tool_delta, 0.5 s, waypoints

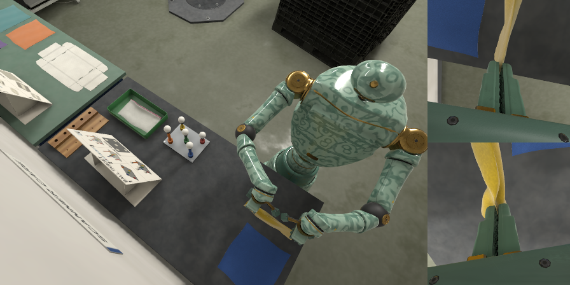R 216 1028 252, 0 100 1, -59 1 -81, 2. L 376 1025 135, -1 100 0, 59 1 80, 2. Base. Camera 1227, 3 88 47, 100 -4 0

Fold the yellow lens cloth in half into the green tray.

R500500500500500500498 L500500500500500500498 B501421499
